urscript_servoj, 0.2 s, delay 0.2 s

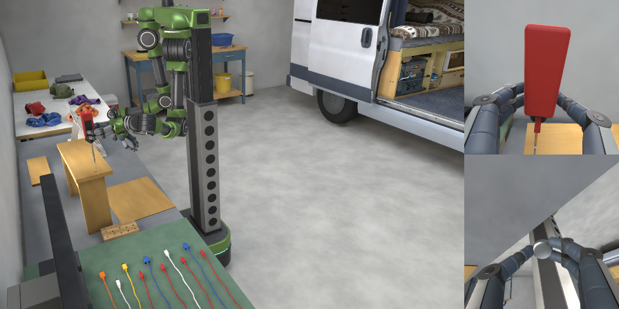R joints 25 -16 96 40 -100 117, 250 -220 72, -51 25 -82, -60 -79 13, 20, tips 0 -19 144, 12 18 145, -12 18 145. L joints 49 7 113 86 -91 33, 569 452 479, 100 0 -9, 0 -100 0, 35, tips 0 25 144, 12 -27 146, -12 -27 146. Torso joints 750. Base. Camera 731 1966 1045, -43 -79 -43, -88 48 -1
servoj([0.4377, -0.2757, 1.6736, 0.6989, -1.7450, 2.0417]) # right
rq_move(214) # right
set_thumb([0.000, -0.019, 0.144]) # right
set_index([0.012, 0.018, 0.145]) # right
set_middle([-0.012, 0.018, 0.145]) # right
servoj([0.8489, 0.1228, 1.9659, 1.4960, -1.5827, 0.5778]) # left
rq_move(185) # left
set_thumb([0.000, 0.025, 0.144]) # left
set_index([0.012, -0.027, 0.146]) # left
set_middle([-0.012, -0.027, 0.146]) # left
set_torso([0.750])
set_base([0.000, 0.000, 0.0000])

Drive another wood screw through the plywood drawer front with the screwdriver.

rq_move(244) # right
set_thumb([0.000, 0.021, 0.119]) # right
set_index([0.012, -0.015, 0.128]) # right
set_middle([-0.012, -0.016, 0.127]) # right
servoj([0.8452, 0.1095, 1.9393, 1.4935, -1.5771, 0.5380]) # left
rq_move(215) # left
set_thumb([0.000, -0.015, 0.123]) # left
set_index([0.012, 0.011, 0.128]) # left
set_middle([-0.012, 0.011, 0.128]) # left
set_base([0.000, 0.000, -0.0003])
